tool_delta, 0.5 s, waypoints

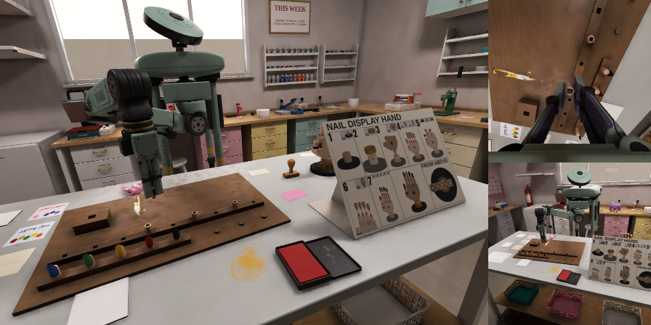R -248 242 521, -1 100 2, 64 3 -77, 14. Base. Camera 378, -2 34 94, 100 6 0

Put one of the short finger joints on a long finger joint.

R693519453499500499486
